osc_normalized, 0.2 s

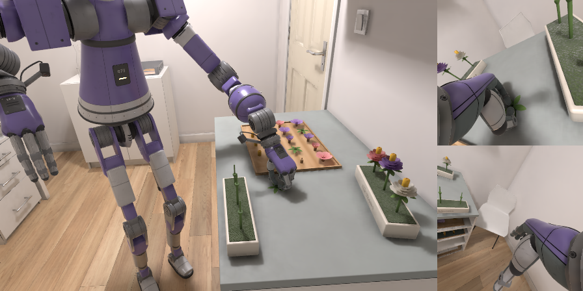R 379 -302 273, 0 0 -100, 100 0 0, 96, tips 15 -12 123, 21 106 124, 4 106 125, -13 107 122. L 534 257 1, 0 0 -100, -100 8 0, 1, tips 18 -33 106, 19 -54 108, 7 -44 66, -10 -41 58. Base. Camera 994 -301 542, -72 52 -47, 61 79 -6

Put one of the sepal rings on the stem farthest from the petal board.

[0.000, 0.000, 0.000, 0.000, 0.000, 0.000, -1.00, 0.000, 0.000, 0.000, 0.000, 0.000, 0.000, 0.000, 0.000, 0.000, 0.000, 0.000, 0.000, 0.002, 0.004, 0.001, 0.000, 0.000, 0.000, 0.94, -0.002, 0.021, 0.008, 0.000, -0.019, 0.001, 0.000, 0.000, 0.000, 0.000, 0.000, 0.000, 0.000, 0.000, 0.000]
